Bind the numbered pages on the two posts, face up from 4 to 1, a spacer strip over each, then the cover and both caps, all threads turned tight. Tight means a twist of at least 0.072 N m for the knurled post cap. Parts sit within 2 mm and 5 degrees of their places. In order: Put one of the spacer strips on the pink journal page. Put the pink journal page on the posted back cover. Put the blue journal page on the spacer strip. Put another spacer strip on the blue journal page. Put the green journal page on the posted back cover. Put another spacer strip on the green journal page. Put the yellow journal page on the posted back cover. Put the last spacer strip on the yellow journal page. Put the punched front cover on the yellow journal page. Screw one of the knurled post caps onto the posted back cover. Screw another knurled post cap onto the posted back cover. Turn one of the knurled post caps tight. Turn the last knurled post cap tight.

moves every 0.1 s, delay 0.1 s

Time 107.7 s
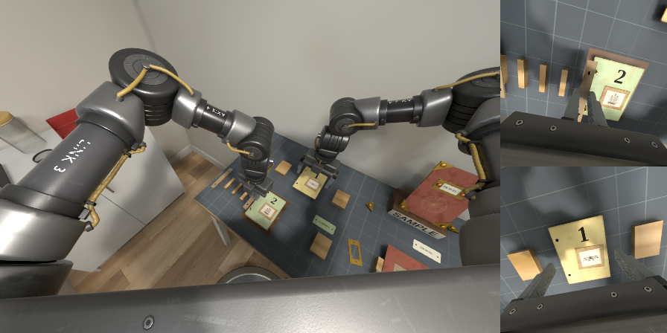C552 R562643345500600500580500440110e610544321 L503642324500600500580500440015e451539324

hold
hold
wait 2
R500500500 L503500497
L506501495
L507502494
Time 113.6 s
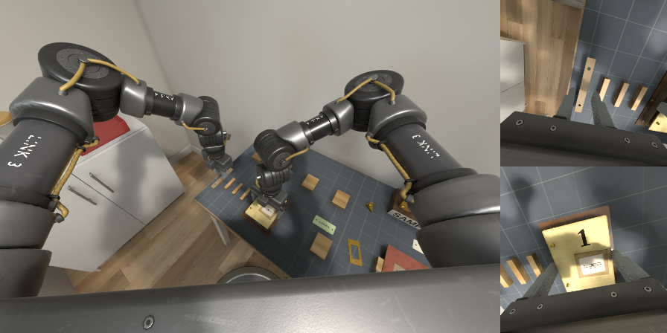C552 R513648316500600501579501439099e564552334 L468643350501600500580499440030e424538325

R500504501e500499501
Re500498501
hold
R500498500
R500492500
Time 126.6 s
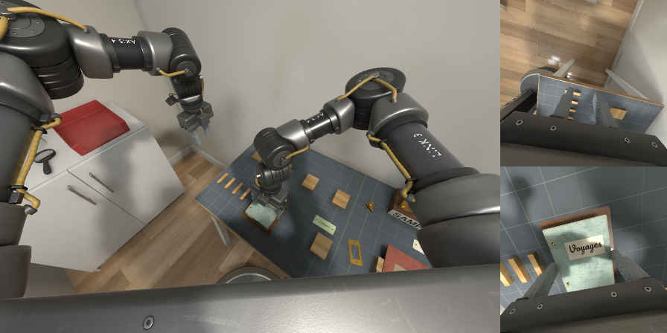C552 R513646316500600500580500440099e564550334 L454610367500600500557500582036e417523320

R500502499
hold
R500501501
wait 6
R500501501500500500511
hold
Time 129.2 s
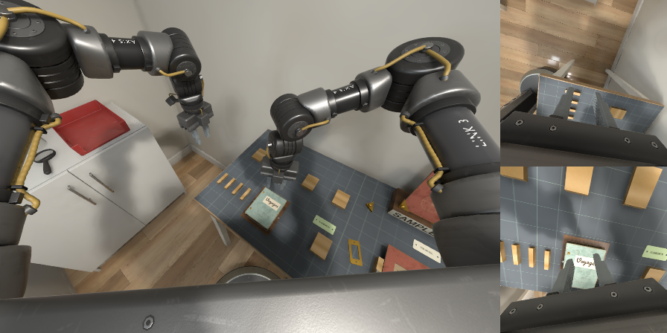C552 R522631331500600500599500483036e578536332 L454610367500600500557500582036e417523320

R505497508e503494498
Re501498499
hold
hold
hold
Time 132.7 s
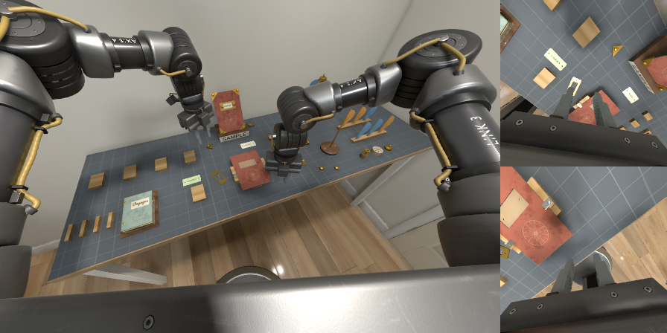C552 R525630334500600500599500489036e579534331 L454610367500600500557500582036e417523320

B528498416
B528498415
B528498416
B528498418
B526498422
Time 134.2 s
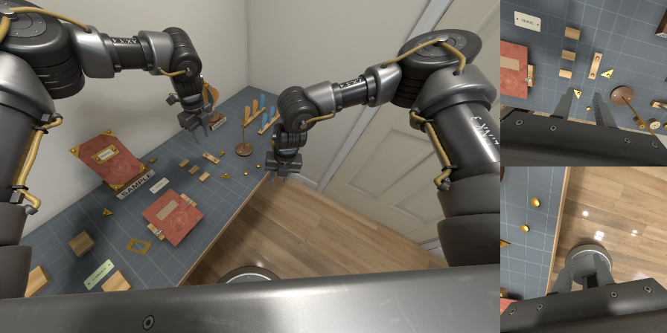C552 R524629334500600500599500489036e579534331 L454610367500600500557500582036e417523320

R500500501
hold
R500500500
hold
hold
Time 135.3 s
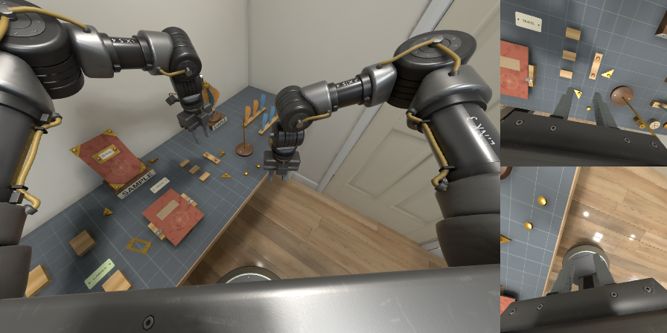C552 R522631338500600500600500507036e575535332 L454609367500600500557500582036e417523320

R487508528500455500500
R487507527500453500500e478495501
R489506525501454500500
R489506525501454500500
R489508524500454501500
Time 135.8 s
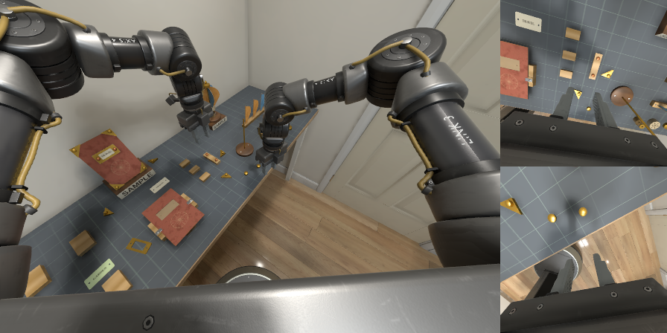C552 R516634351501600500567500574036e564534332 L454609367500600500557500582036e417523320

R488509525500454501500
R488511527500454500500e475507500
R487513527501455500500e475515501
R489516524501463500500e477520501
R491517519500473500500e483521501
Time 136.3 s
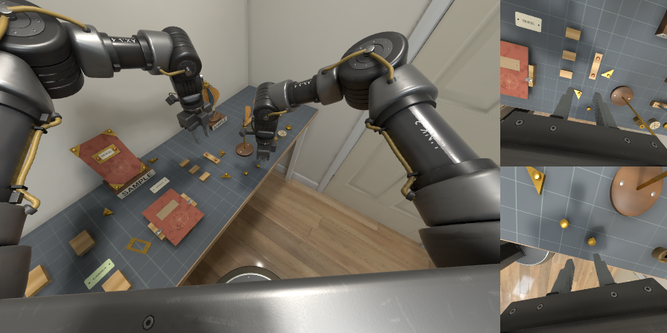C552 R510640364500600500498500600036e553539333 L454609367500600500557500582036e417523320

R495512511500485500500e488514500
hold
hold
R500499500
hold
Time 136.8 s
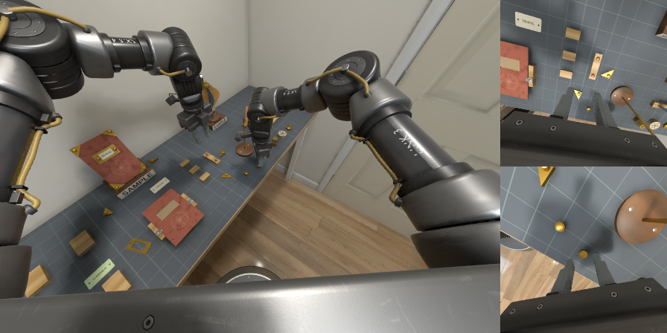C552 R508644368500600500479500598036e549543333 L454609367500600500557500582036e417523320

hold
hold
R500507499
R499513499
R499517499e501520502
R499517500
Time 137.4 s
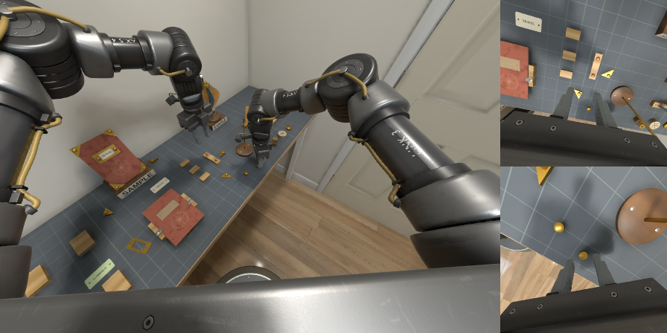C552 R508647368500600500480500598036e549546333 L454609367500600500557500582036e417523320

R500513500
R500507500
R500503499
hold
hold
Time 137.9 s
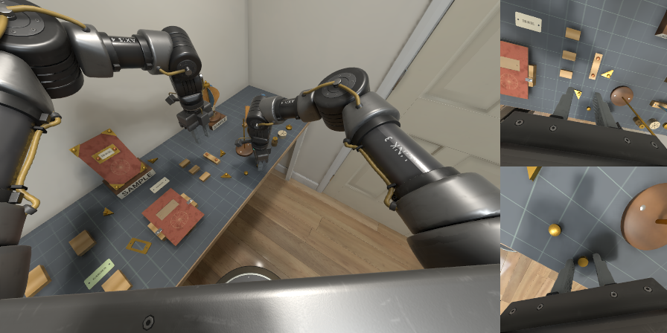C552 R508651368500600500480500598036e549550333 L454609367500600500557500582036e417523320

R500500500500500500474
hold
hold
hold
hold
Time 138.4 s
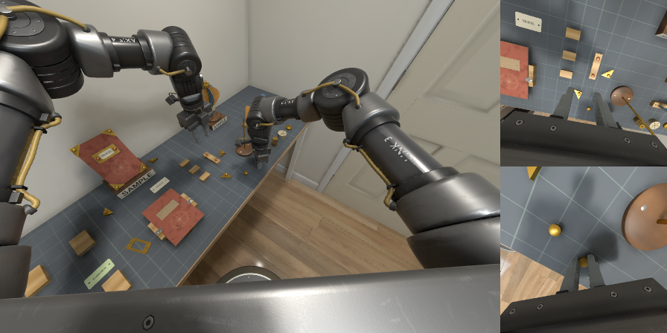C552 R508651368500600500480500598016e549550333 L454609367500600500557500582036e417523320

hold
R500499500500500500493
R500494500
R500486500 L501501499
R501475499 L507505498500497500500
R504467496500499500500 L514511496500494500500
R516468483500495500500 L523517494500489500500
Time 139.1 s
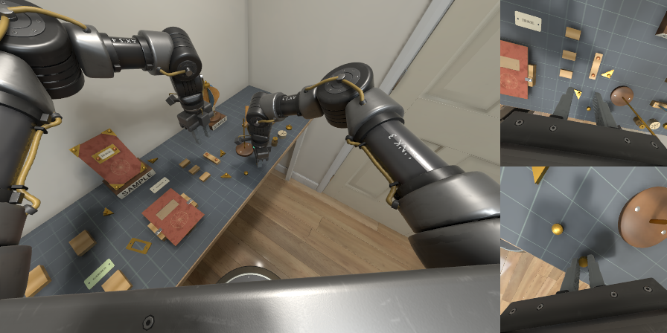C552 R508645368500600500479500598016e551544333 L456610367500600500555500583036e418524321

R529474469500492500500 L528522493500485500500
R539483460499489500500 L531523492500482500500
R542487457499487500500 L530523492500481500500
R542491456499486500500 L528521493500481500500
R541491455499486500500 L526521494500481500500
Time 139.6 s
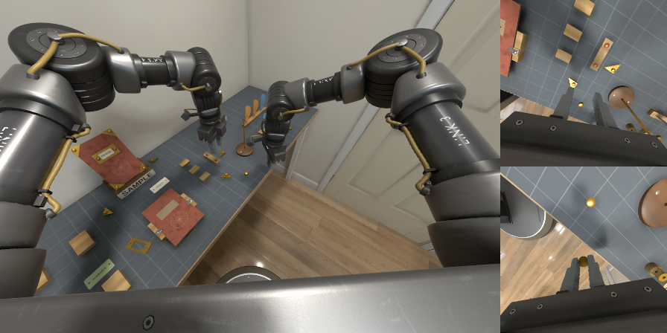C552 R523634352500600501464499593016e574532331 L469621363500600500531500595036e426534324

R542491455499486500500 L526521493500481500500e521516504
R542491456499487500500 L526521493501482500500e521510502
R540492458500489500500 L527521493501482500500e522510501
R536494462500491500500 L528523493500482500500
R528496470499494499500e526494489 L529525493500482500500
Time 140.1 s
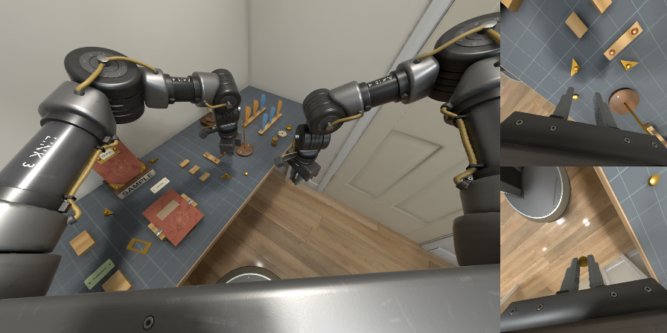C552 R543630331499600501445499583016e596527325 L482631360500600500500500600036e438541325

R520497479499497499500e517494492 L528527493500483500500
R510499489 L523525494500487499500
L516520495500492499500
L509511497
R499500500 L503504499
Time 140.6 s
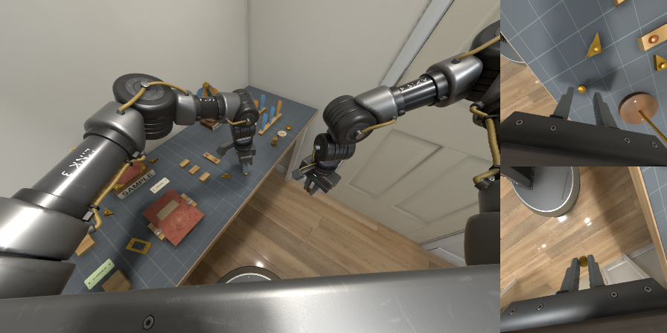C552 R550630323500600500442500581016e601526322 L493643357500600500477500597036e447551325

hold
hold
hold
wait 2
L500506500
L500513501
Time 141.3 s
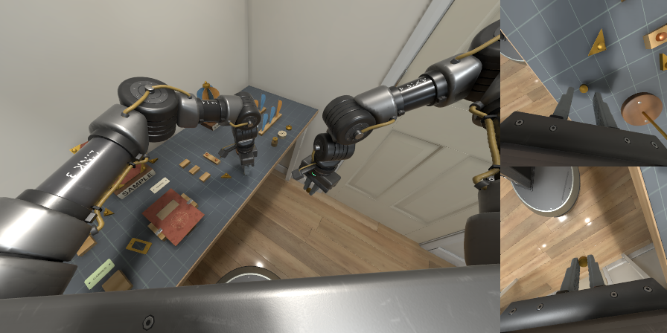C552 R550630323500600500442500581016e601526323 L494644357500600500477500597036e447551325

L501517501
L501516501
L500512500
L499508499
hold
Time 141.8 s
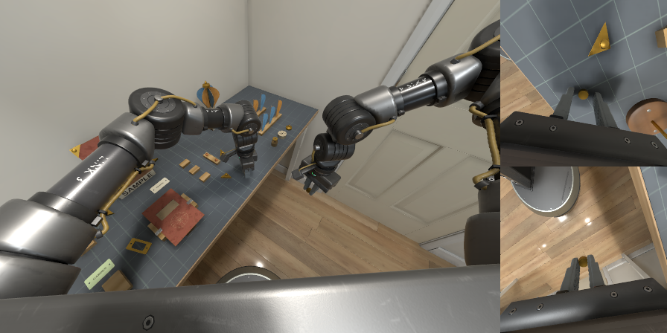C552 R550630323500600500442500581016e600526322 L494651357500600500478500597036e448556325

hold
hold
L500500500500500501473
hold
hold
hold
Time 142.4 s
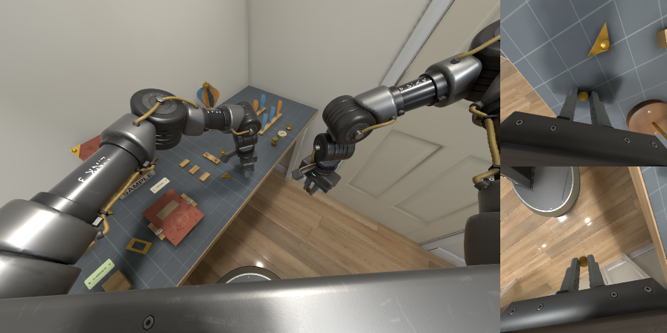C552 R550630323500600500442500581016e601526323 L494651357500600500478500597017e449556325

hold
L500499500500500500493
L500496500
L501490500
L500481499500499500500
L499470500
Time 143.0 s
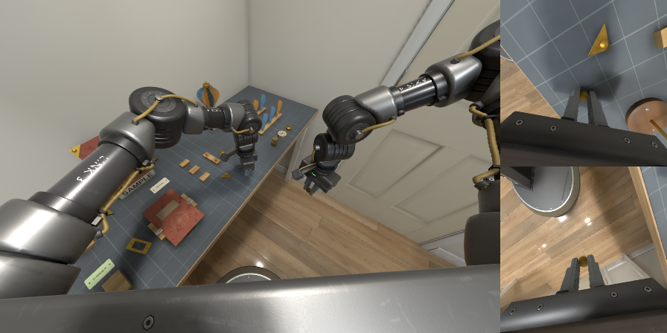C552 R550630323500600500442500581016e601526322 L494648357499600500477500597016e448554325

L490461500500496499500
L477457501500492500500e471464502
L464457501500488500500e462460500
L457459501500486500500e460459497
L454460501500485500500e458461494
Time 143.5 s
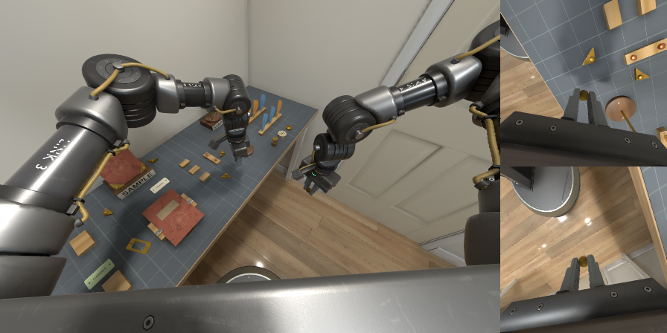C552 R550630323500600500442500581016e601526322 L482628358500600501463499593016e434537325

L455461501499484500500e459467492
L455462501499483500500e462468489
L455462501499482500500e464467486
L454461501500482500500e466467484
L455461501500482500500e467466481
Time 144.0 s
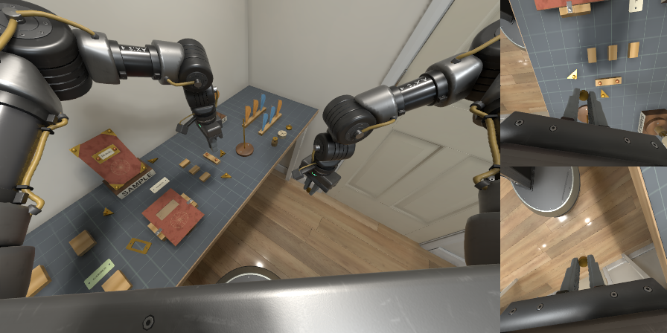C552 R550629323500600500442500581016e601526322 L460609358500600500438500579016e415521319

L455462501500483500500e471470481
L455461501500483500500e473474481
L454461501499483501500e475474479
L454461501499484501500e480473478
L457464501500487500500e483476479
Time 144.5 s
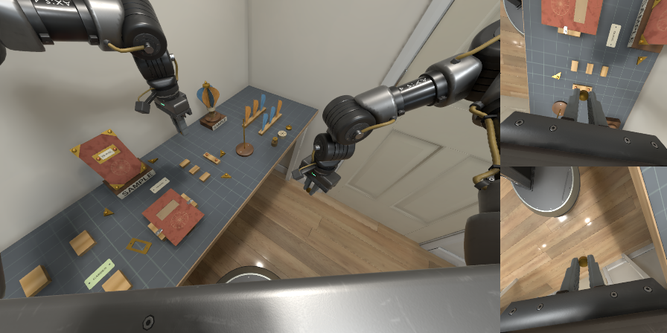C552 R550630323500600500442500581016e601526322 L437590359500600500418500558016e402507309

L459468501500489500500e484482481
L464475501500492500500
L471484501
L481493501500498501500
hold
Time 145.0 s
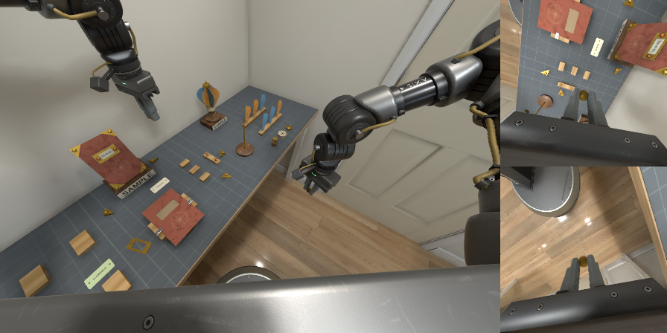C552 R550629323500600500442500581016e601526323 L421579359500600500412500548016e396501303

L498499500
hold
hold
hold
B500500503
B500500509
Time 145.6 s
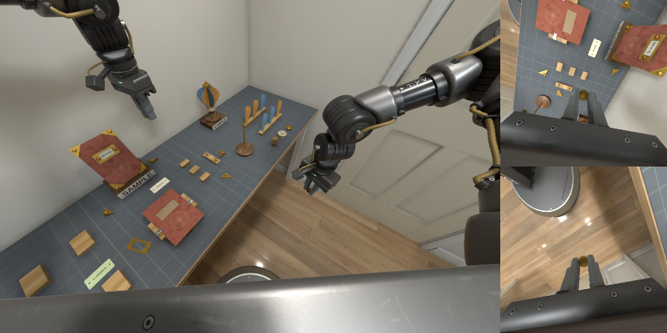C552 R550629323500600500442500581016e601526323 L421579359500600500412500547016e396501302

B500500517
B499500524
L498500499 B500500530
B500500536
R499500500500499500500 B500500543
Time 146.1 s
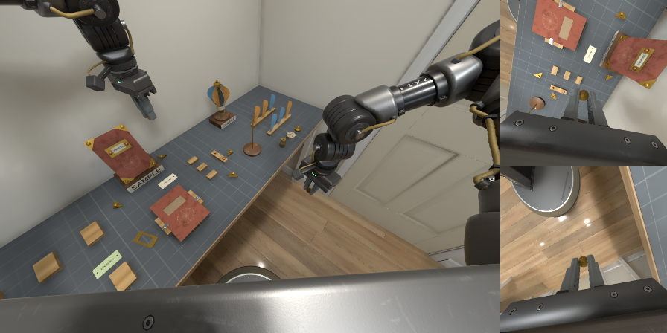C552 R550629323500600500442500581016e599526324 L421579359500600500412500547016e394501301

B500500549
L499500499 B501500553
B501500559
B500500566
B500500569
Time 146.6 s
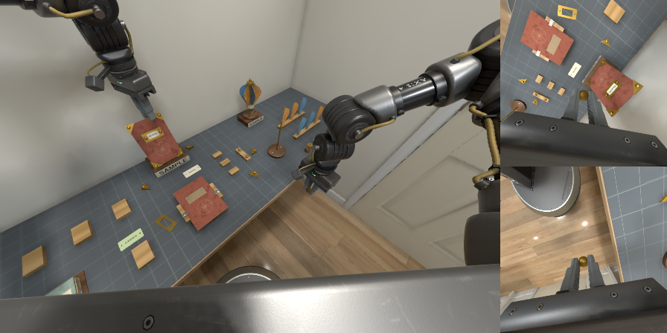C552 R550630323500600500441500581016e598526325 L420579359500600500412500547016e393501299

L499499499 B501500573
L499499499 B501500575
B501500580
B501500582
R499499500 B501500586
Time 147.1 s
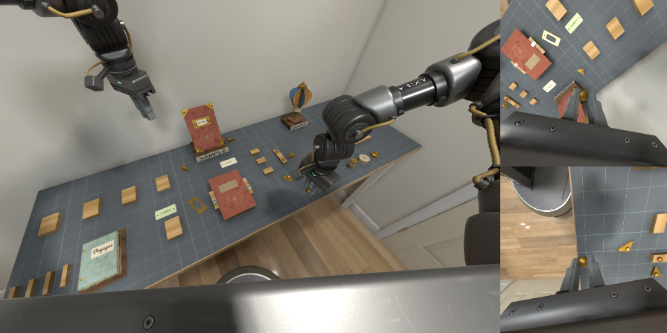C552 R550630323500600500441500581016e597526326 L420579359500600500412500547016e393501299

L499500499 B501500587
B501500586
B501499587
B501499587
B501499588
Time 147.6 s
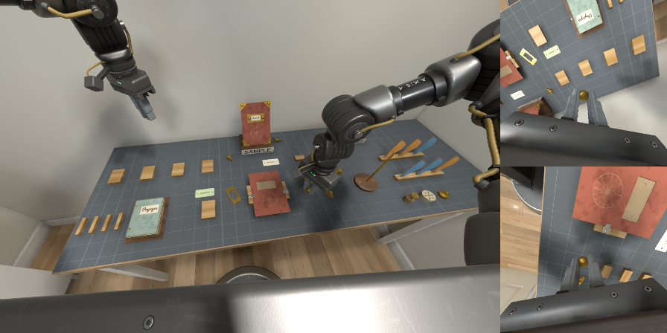C552 R550630323500600500441500581016e597526326 L420579359500600500412500547016e393501299

B501499586
B501499585
B501499582
B501499580
B501499576
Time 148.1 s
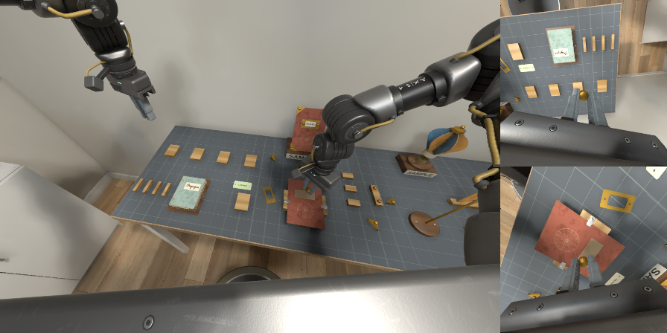C552 R550629323500600500441500581016e597526325 L420579359500600500412500547016e393501299

B501499573
B501499568
R501500499 B501499564
B501499560
L501499500 B501499553
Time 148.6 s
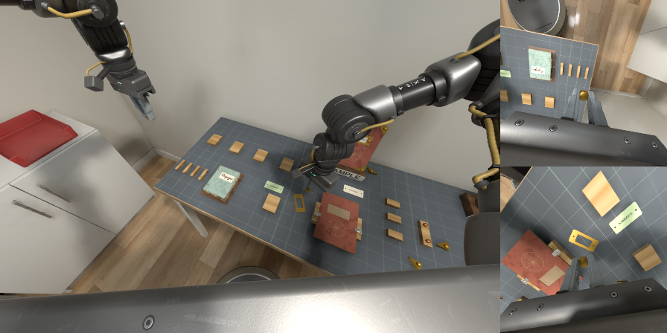C552 R550630323500600500441500581016e598526325 L420579359500600500412500547016e394501300

B501499547
B501499542
L501500500 B501499536
L501500500 B501499529
R501500500 B500499522
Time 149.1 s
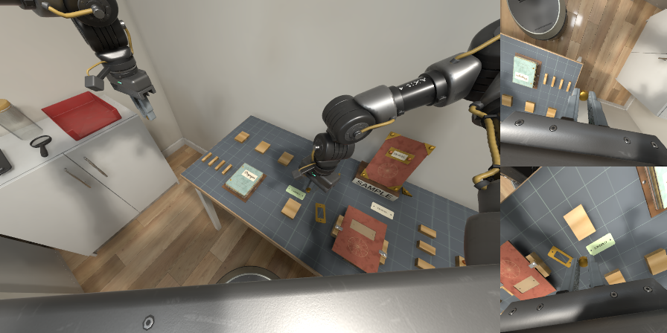C552 R550630323500600500441500581016e600526324 L420579359500600500412500547016e395501301

B500499515
R502500499 L502499500 B501499508
hold
R501500500
hold
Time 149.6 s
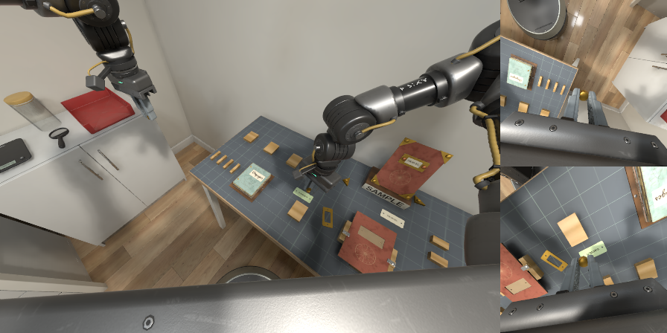C552 R550630323500600500441500581016e601526322 L421579359500600500412500547016e396501303

hold
hold
hold
hold
R493501503500499500500 B500500500
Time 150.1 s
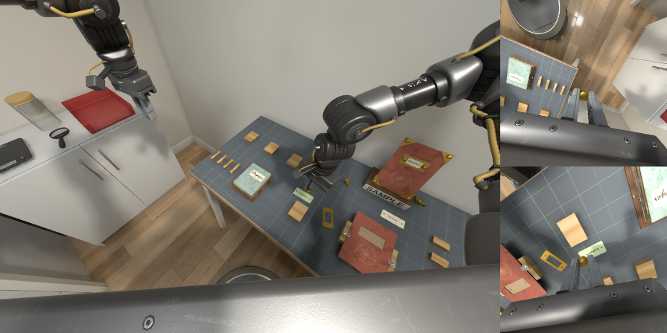C552 R550629323500600500441500581016e601526322 L421579359500600500412500547016e396501303

R485502506500498500500
R473504511500496500500
R465505515500495500500
R457506519500493500500
R453507521500491500500
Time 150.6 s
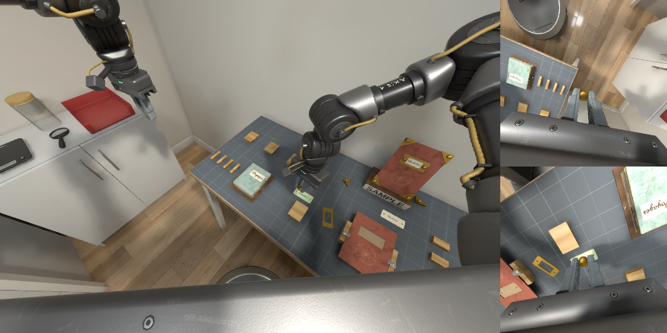C552 R539631328500600500436501577016e588528328 L421579359500600500412500547016e396501303

R450507522500490500500e450506512
R449507522501489501500e451507509
R449507522501489501500e451507506
R450507522500489501500e452510504
R450507523500490500500e449509501
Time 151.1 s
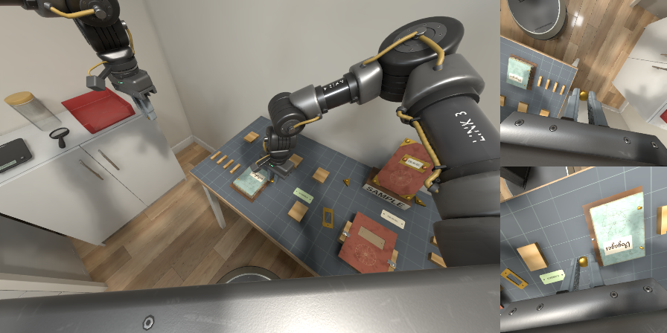C552 R515635339500600500424500565016e563532332 L421579359500600500412500547016e396501303

R451508522501491500500
R455509520501492500500
R460509517501493501500
R470510513
R480509509501498500500
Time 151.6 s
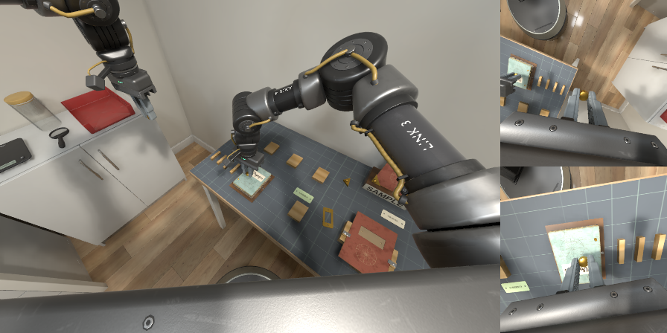C552 R493639348500600500415500553016e542538330 L421579359500600500412500547016e396501303

R490506505500499500500
hold
hold
hold
hold
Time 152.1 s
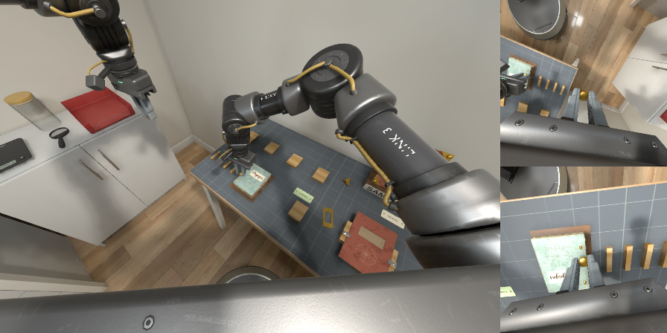C552 R489641350500600500415500552016e538539330 L421579359500600500412500547016e396501303

hold
hold
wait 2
R497500495500494500500
R494501491500487500500
R493501488500483500500
